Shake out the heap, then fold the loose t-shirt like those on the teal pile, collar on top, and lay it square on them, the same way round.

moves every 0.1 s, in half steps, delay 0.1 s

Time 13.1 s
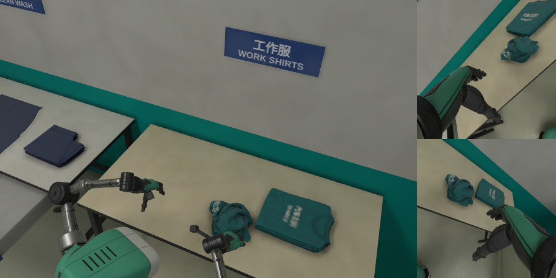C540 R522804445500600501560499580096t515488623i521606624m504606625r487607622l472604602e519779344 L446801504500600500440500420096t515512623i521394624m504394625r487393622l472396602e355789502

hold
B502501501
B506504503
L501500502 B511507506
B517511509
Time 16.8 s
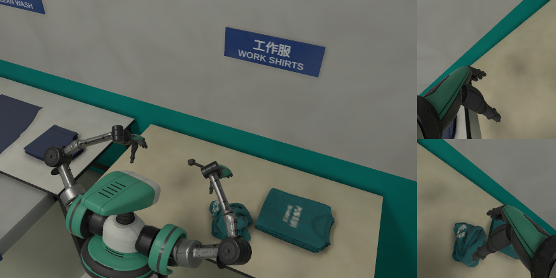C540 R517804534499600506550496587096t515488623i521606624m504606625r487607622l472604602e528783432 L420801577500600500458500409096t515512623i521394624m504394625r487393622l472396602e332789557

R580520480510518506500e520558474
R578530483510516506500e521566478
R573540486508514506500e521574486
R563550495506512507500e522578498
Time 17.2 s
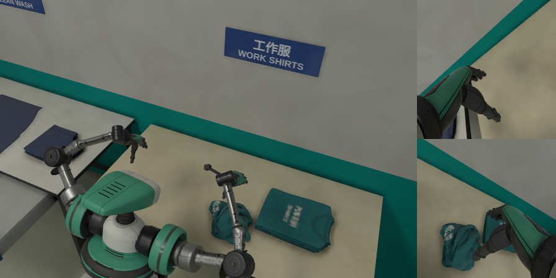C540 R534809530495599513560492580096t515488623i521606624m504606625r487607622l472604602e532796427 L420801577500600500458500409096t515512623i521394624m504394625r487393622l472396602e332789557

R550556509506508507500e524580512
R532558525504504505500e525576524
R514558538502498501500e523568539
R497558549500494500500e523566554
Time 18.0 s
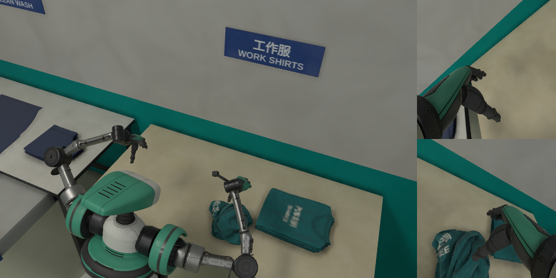C540 R538831546493598516557491581096t515488623i521606624m504606625r487607622l472604602e541825441 L420802577500600500458500409096t515512623i521394624m504394625r487393622l472396602e332789557

R450514559500484485500e505510565
R450508551500486485500e503502557
R456506543500488485500e500498552
R463502533501490487500e498496540
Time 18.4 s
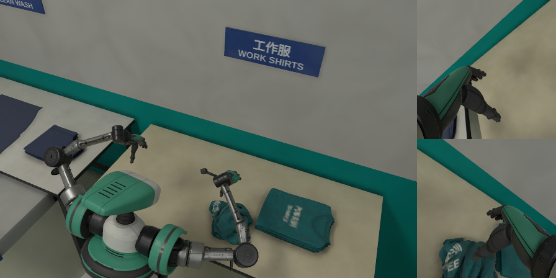C540 R529834558501599515547486587096t515488623i521606624m504606625r487607622l472604602e543827455 L420801577500600500458500409096t515512623i521394624m504394625r487393622l472396602e332789557

R473500524501492489500e499496527
R481500515500494494500e499496519
hold
R498498501502500499500
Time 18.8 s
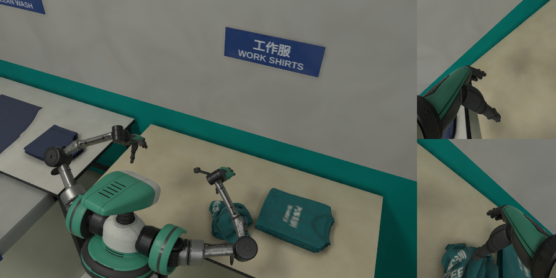C540 R524835563507599515542483589096t515488623i521606624m504606625r487607622l472604602e542827462 L420801577500600500458500409096t515512623i521394624m504394625r487393622l472396602e332789557

hold
hold
R500504500
R501522502498500501500t500506501i500494501m500494500r500494500l500496502
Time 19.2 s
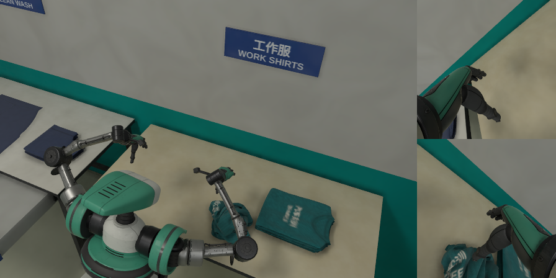C540 R524835563507598516542482589096t515488623i521606624m504606625r487607622l472604602e542827462 L420801577500600500458500409096t515512623i521394624m504394625r487393622l472396602e332789557

R502540501496500501500t500511501i500489501m500488500r500488500l500491504
R503550503t500511501i500488501m500488500r500488500
R503552503496500501500t500512500i500488500m500488500r500488500
R503552503t500512500i500489500m500488500r500488500l501495503
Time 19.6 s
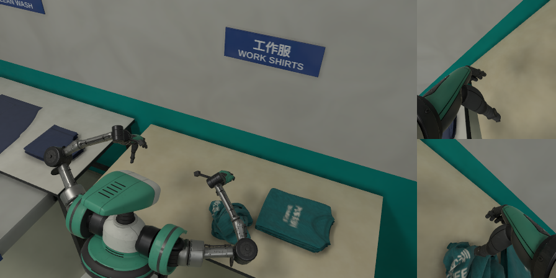C540 R524843563507599514542485589079t515499624i521593626m504594625r488594622l472596606e542828461 L420801577500600500458500409096t515512623i521394624m504394625r487393622l472396602e332789557

R503552503497500503500t500505500i500498500m500499500r500495500l501493503
R501552504t501520499i500491500m500494500r500495500l500491503
R501552502498500501500t500503500i500497500m500496500
R501544502498500501500t501514499i500492500m500494500
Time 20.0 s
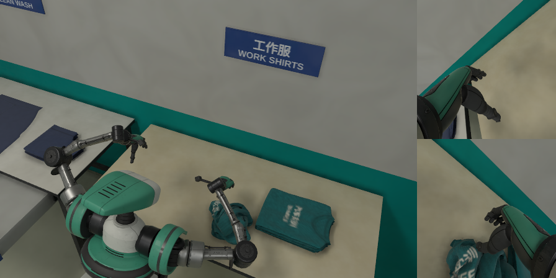C540 R525854564505599512542487590054t516515624i521583626m504586625r488585622l472587609e542831459 L420801577500600500458500409096t515512623i521394624m504394625r487393622l472396602e332789557

R500538500t499494500i500501500m500499500
R500534500498500501500
R500534500
R500534500499500502500
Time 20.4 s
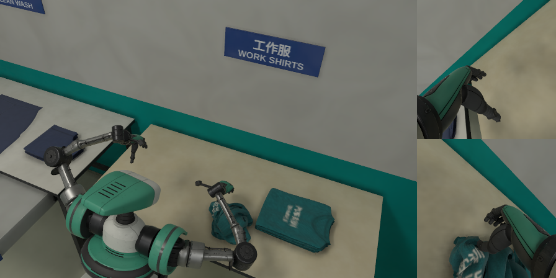C540 R525863564505599510542489590055t515513624i521582626m504583625r488584622l472586610e542834458 L420801577500600500458500409096t515512623i521394624m504394625r487393622l472396602e332789557

R500534500
R500534500498500501500
R500534500498500501500
R500536500498500501500e499502498
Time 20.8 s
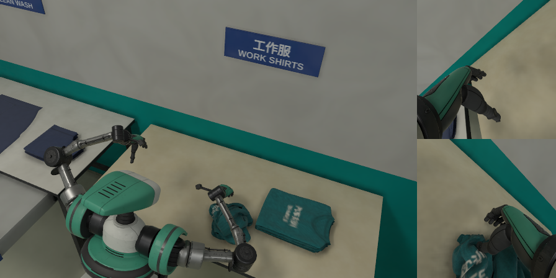C540 R525870564504600509542490590057t515511624i521583626m504583625r488584622l472586610e541836458 L420801577500600500458500409096t515512623i521394624m504394625r487393622l472396602e332789557

R500532500t500499500
R501520498
hold
R500506500t501499500
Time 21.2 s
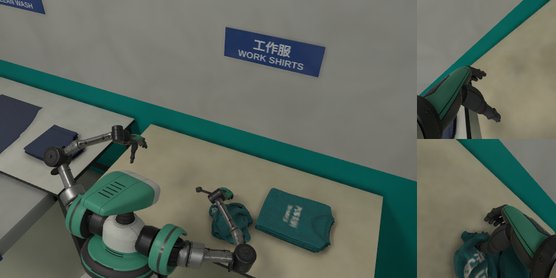C540 R525875564504600508542491590057t515511624i521583626m504583625r488584622l472586610e541836457 L420801577500600500458500409096t515512623i521394624m504394625r487393622l472396602e332789557

hold
hold
R499504498500500500500t500505501i500495500m500495500r500495500l501496500
hold
Rt500505500i500495500m500495500r500495500
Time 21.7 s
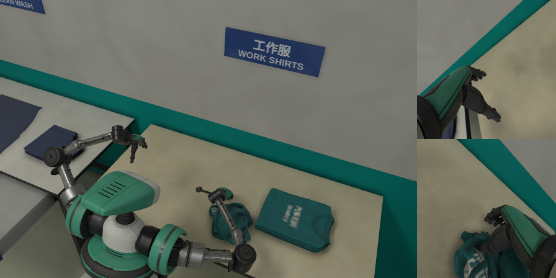C540 R525875564504600508542491590055t515512624i521582626m504582625r488583622l472585610e541836458 L420801577500600500458500409096t515512623i521394624m504394625r487393622l472396602e332789557

Rt500504500i500495500m500495500r500495500l500497499
Rt500504500i500494500m500495500r500495500
Rt500504500i500494500m500495500r500495500l500496500
R500504500t500505500i500494500m500495500r500495500l500494500
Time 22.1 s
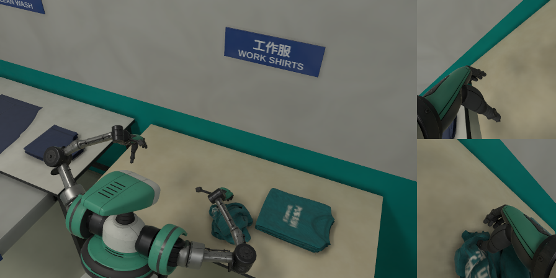C540 R525875564504600508542492590044t515516625i521574626m504575625r488576622l473580609e541836458 L420801577500600500458500409096t515512623i521394624m504394625r487393622l472396602e332789557

Rt500505500i500494500m500495500r500495500
Rt500505500i500494500m500495500r500495500l500495500
Rt500506500i500494500m500495500r500495500l500495500
Rt500506500i500494500m500495500r500495500l500495500
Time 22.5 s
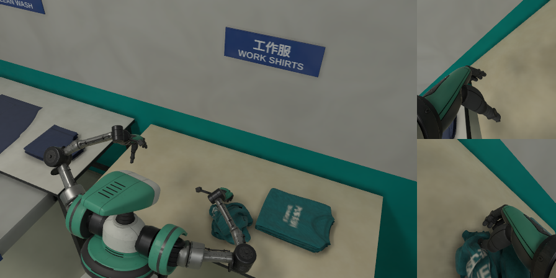C540 R525875564504600508542492590033t515519625i521567626m504569625r488569622l473574609e541836458 L420801577500600500458500409096t515512623i521394624m504394625r487393622l472396602e332789557

Rt500506500i500493500m500495500r500495500l500495500
Rt500506500i500493500m500495500r500495500l500495500
Rt500507500i500493500m500495500r500495500l500495500
Rt500507500i500493500m500494500r500495500l500495500
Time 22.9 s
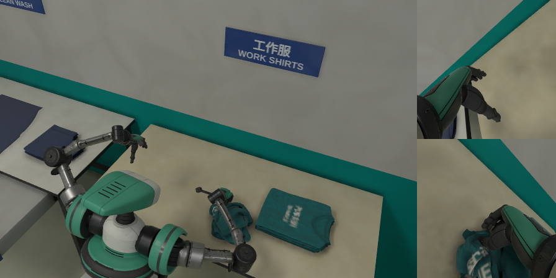C540 R525876564504600508542491590020t515526625i521559626m504563626r488563622l473567609e541836457 L420801577500600500458500409096t515512623i521394624m504394625r487393622l472396602e332789557

Rt500508499i500493499m500494499r500494500l500495500
Rt500508499i500492498m500494499r500494500l500495500
Rt500507499m500495500r500494500l500495500
Rt500506499m500496500r500494500l500495500
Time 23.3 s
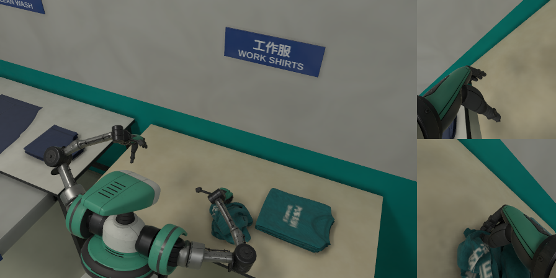C540 R525876564504600508542491590005t515533625i521550625m504556625r488556622l472561609e541836457 L420801577500600500458500409096t515512623i521394624m504394625r487393622l472396602e332789557

Rm500495500r500494499l500495500
Rt500502499m500495499r500494499l500495500
Rm500494499l500495500
Rt501510498i499496499m500498499l500495500
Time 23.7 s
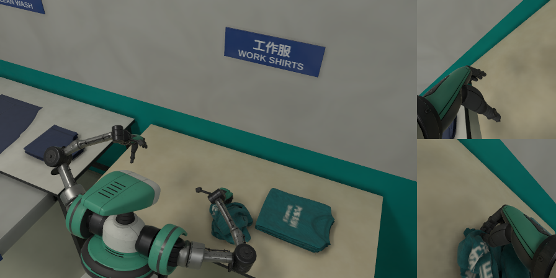C540 R525876564504600508542491590002t515533625i521549625m504551626r487550622l472554609e541836457 L420801577500600500458500409096t515512623i521394624m504394625r487393622l472396602e332789557

Rt503527490i498489495m500495497
Rt505540480i498480490m501491494
Rt506545475i498477488m501489493
hold
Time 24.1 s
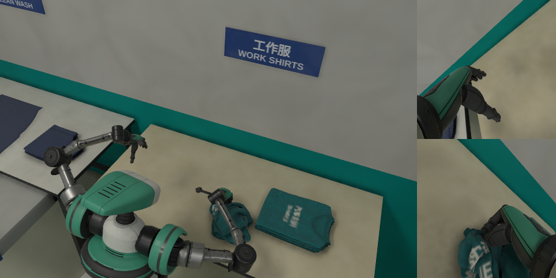C540 R525876564504600508542491590000t514534625i519548625m504550625r487548622l472550609e541836457 L420801577500600500458500409096t515512623i521394624m504394625r487393622l472396602e332789557

Rm501488493
Ri497476487
Rt506544475m501487493
hold
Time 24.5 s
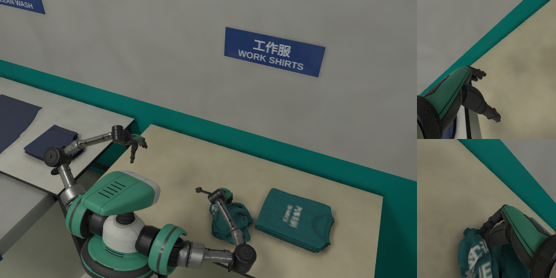C540 R525876564504600508542491590000t516536625i521549625m508551625r487548622l472549609e541836457 L420801577500600500458500409096t515512623i521394624m504394625r487393622l472396602e332789557

hold
R498482501502498499500
R496464499
R494454500504498499500
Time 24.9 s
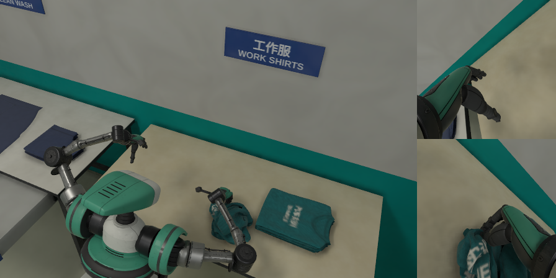C540 R524873564504600509541491591000t516536625i521549625m508551625r487548622l472549609e541836457 L420801577500600500458500409096t515512623i521394624m504394625r487393622l472396602e332789557

R494456500504498499500
R494456500503498497500
R494454500503498497500
R494454500502498499500
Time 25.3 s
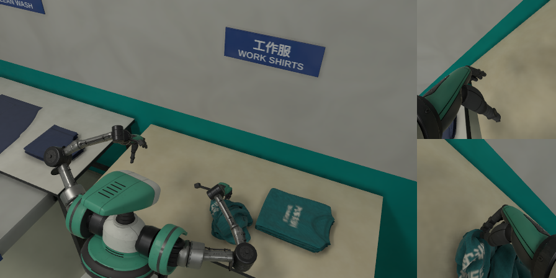C540 R523864564505599511540488591000t516536625i521549625m508551626r487548622l472549609e542834458 L420801577500600500458500409096t515512623i521394624m504394625r487393622l472396602e332789557

R492452500504496499500
R485442500508494498500
R479432500510494497500
R475426499511494495500
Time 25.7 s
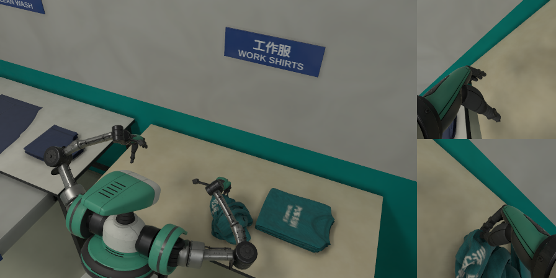C540 R521853565506599516537483591000t516536625i521549625m508551626r487548622l472549609e542832458 L421801577500600500458500409096t515512623i521394624m504394625r487393622l472396602e332789557

R475426499511492495500e502480508
R473424499514492496500
R475424501514492496500
R475426501514492496500
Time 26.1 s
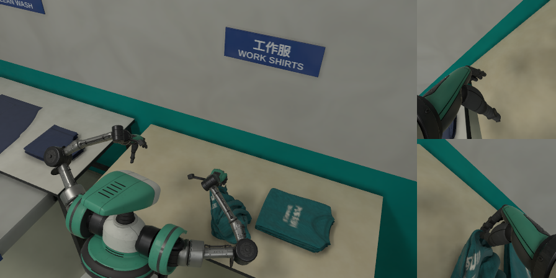C540 R515837565508597525532474591000t516536625i521549625m508551626r487548622l472549609e542828460 L420801577500600500458500409096t515512623i521394624m504394625r487393622l472396602e332789557

R475424501512492497500
R473424499512492497500
R475430499512494497500
R485456500508496498500
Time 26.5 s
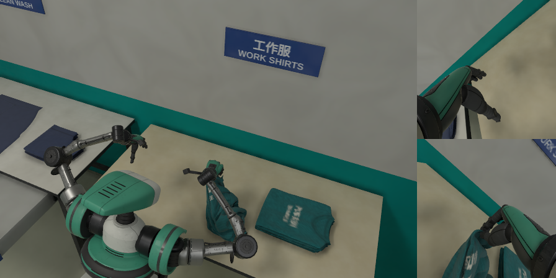C540 R510821565509594534525465590000t516536625i521549625m508551626r487548622l472549609e542826464 L420801577500600500458500409096t515512623i521394624m504394625r487393622l472396602e332789557

hold
R500498500
hold
hold
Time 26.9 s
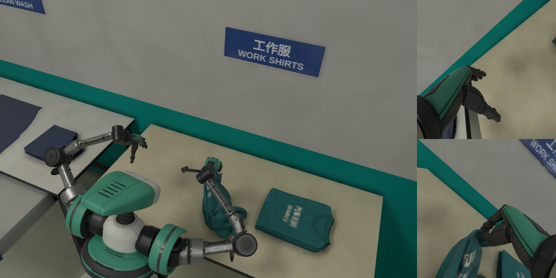C540 R509817565509593536524463590000t516536625i521549625m508551626r487548622l472549609e542825466 L421801577500600500458500409096t515512623i521394624m504394625r487393622l472396602e332789557

hold
hold
hold
hold
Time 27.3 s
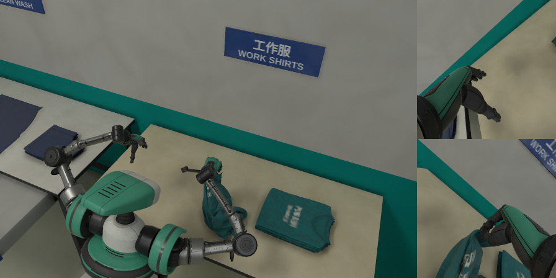C540 R509817565509593536524463590000t516536625i521549625m508551626r487548622l472549609e542825466 L420801577500600500458500409096t515512623i521394624m504394625r487393622l472396602e332789557

hold
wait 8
R492462500508498498500 L493490498506506492500
R484422502516494498500e498478517 L485482498513510486500
R478402502518494499500e497474526 L479478498514512482500
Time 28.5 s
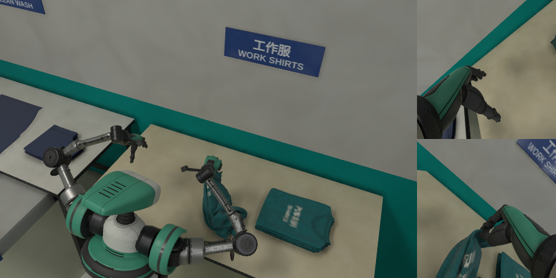C540 R508812566510591539523459588000t516536625i521549625m508551626r487548622l472549609e542824467 L420800578503600503456504411096t515512623i521394624m504394625r487393622l472396602e330790556

R478404502518494499500e495472526 L479478498514514482500
R480406501518494497500 L482478497514514482500
R482408503518494497500 L482480497514514484500
R482408503518494499500 L483480498514514482500
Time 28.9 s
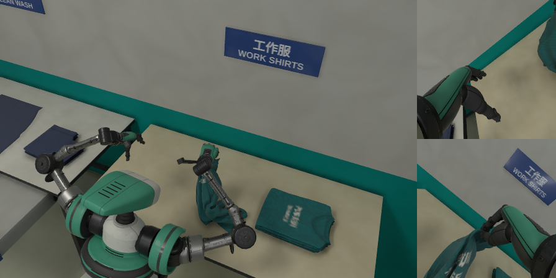C540 R504792567509585551518448583000t516536625i521549625m508551626r487547622l472549609e541818473 L416796577517598512449520416096t515512623i521394624m504394625r487393622l472396602e322796552

R480406501518494499500 L481478499514514482500
R478406502518494499500 L481478499514512482500
R480406501520494499500 L481480499514512482500
R480408503520494499500 L483480498514514482500
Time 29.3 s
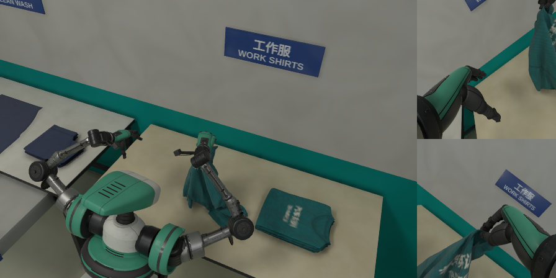C540 R499772568507578562514437577000t516536625i521549625m508551626r487547621l472549609e538812480 L413791578531593520444535425096t515512623i521394624m504394625r487393622l472396602e314803547

R480408503518494499500e484462523 L483480498514514482500
R480408503518494499500 L481480499514512484500
R480406501520492499500 L481480499514512482500
R482406501520492499500 L481478499514514482500
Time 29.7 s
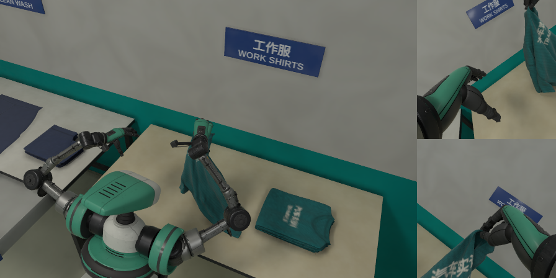C540 R495752569504569572510428568000t516536625i521549625m508551626r487547621l472549609e534804486 L410787578545586526443549435096t515512623i521394624m504394625r487393622l472396602e308810542

R482408501518494499500 L483480498514514482500
R480408503518494499500 L483480498514514482500
R480406503520494499500 L481480499514514482500
R480406503520494499500e471458514 L481482499514514482500
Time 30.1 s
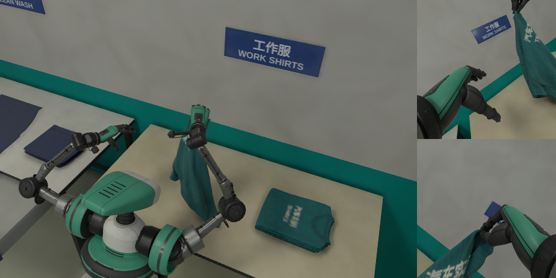C540 R491732570501559581506419559000t516537625i521549625m508551626r487547621l472549609e529796491 L407782578559576528444563446096t515512623i521394624m504394625r487393622l472396602e304816535

R480406501520494499500e470456510 L484482500514514482500
R482408501520494499500 L484480500514512482500
R482408503520494499500 L484480500514512482500
R480408503520494499500 L484482500512514482500
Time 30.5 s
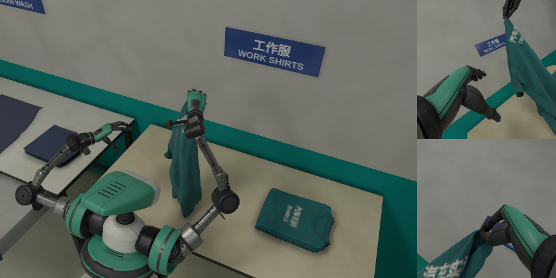C540 R487712571498547588502412548000t516537625i521549625m508551626r487547621l472549609e522787494 L404777578571564530449575458096t515512623i521394624m504394625r487393622l472396602e300822529

R480408503520494499500 L482482501514514482500
R480408503519494501500 L481482499514514482500
R480406503519494501500 L483480498514514484500
R480406501520494499500 L484480500514514484500
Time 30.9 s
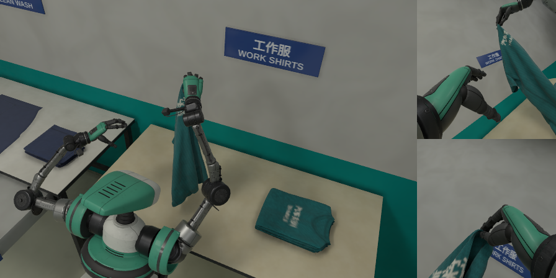C540 R483692572494536593500407536000t516537625i521549625m508551626r487547621l472549609e512777497 L401773578581552527455585471096t515512623i521394624m504394625r487393622l472396602e299826524

R482414503520496499500 L484482502514512482500
R488446501 L492488500
R496480499506500500500
hold
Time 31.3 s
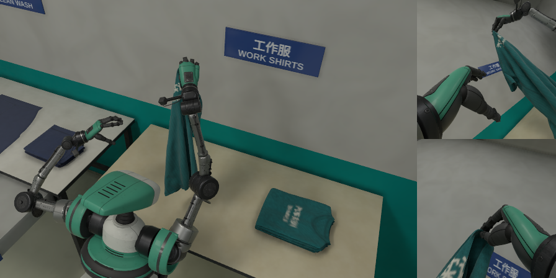C540 R479677573492527596498404527000t516537625i521549625m508551626r487547621l472549609e500768496 L398770578587542525462591481096t515512623i521394624m504394625r487393622l472396602e299829524

L502500499
hold
hold
R498498499 L498498499
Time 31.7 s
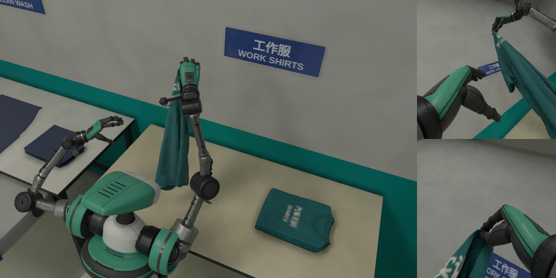C540 R480678573492526596498403526000t516537625i521549625m508551626r487547621l472549609e500768497 L398770578587542525462590480096t515512623i521394624m504394625r487393622l472396602e299829524

R498496499 L498498499
hold
hold
hold
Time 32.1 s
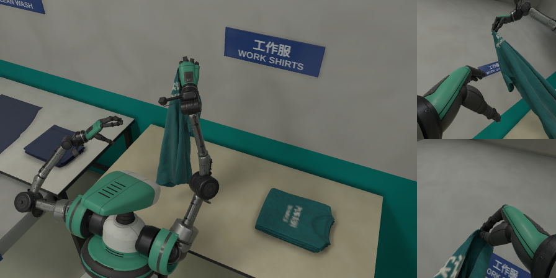C540 R479677573492526596498403526000t516537625i521549625m508551626r487547621l472549609e500768496 L398770578587542525462590480096t515512623i521394624m504394625r487393622l472396602e299829524

hold
hold
hold
hold
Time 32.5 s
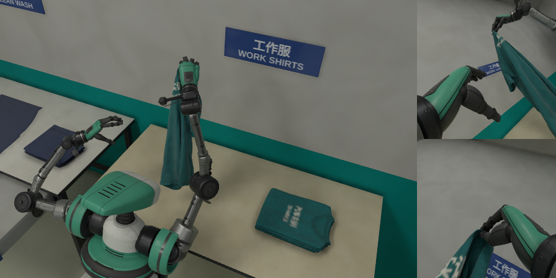C540 R479677573492526596498403526000t516537625i521549625m508551626r487547621l472549609e500768496 L398770578587542525462590480096t515512623i521394624m504394625r487393622l472396602e299829524

hold
hold
hold
hold
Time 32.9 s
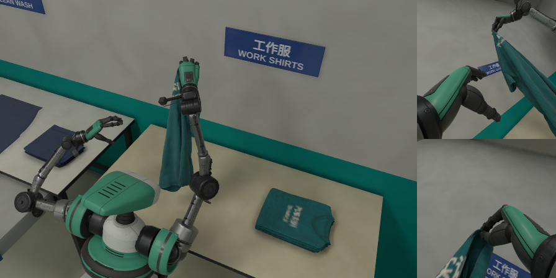C540 R479677573492526596498403526000t516537625i521549625m508551626r487547621l472549609e500768496 L398770578587542525462590480096t515512623i521394624m504394625r487393622l472396602e299829524

hold
hold
hold
hold
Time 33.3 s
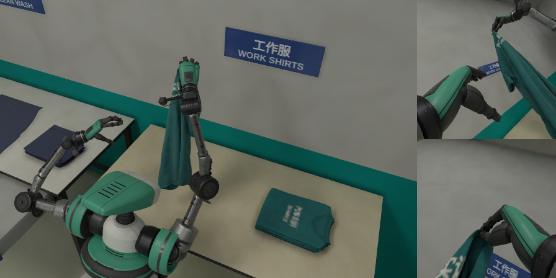C540 R479677573492526596498403526000t516537625i521549625m508551626r487547621l472549609e500768496 L398770578587542525462590480096t515512623i521394624m504394625r487393622l472396602e299829524

hold
hold
hold
hold
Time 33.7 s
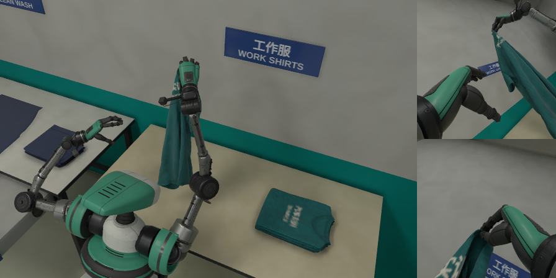C540 R479677573492526596498403526000t516537625i521549625m508551626r487547621l472549609e500768496 L398770578587542525462590480096t515512623i521394624m504394625r487393622l472396602e299829524

hold
hold
hold
hold
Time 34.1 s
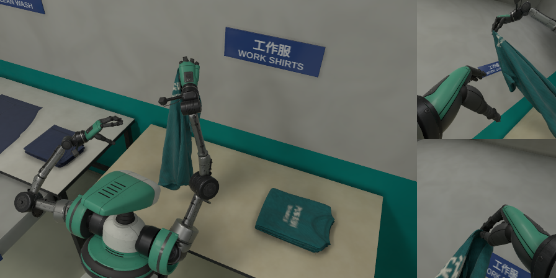C540 R479677573492526596498403526000t516537625i521549625m508551626r487547621l472549609e500768496 L398770578587542525462590480096t515512623i521394624m504394625r487393622l472396602e299829524

hold
hold
hold
hold
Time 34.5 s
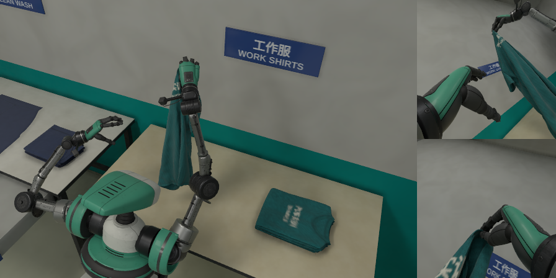C540 R479677573492526596498403526000t516537625i521549625m508551626r487547621l472549609e500768496 L398770578587542525462590480096t515512623i521394624m504394625r487393622l472396602e299829524

hold
hold
hold
hold
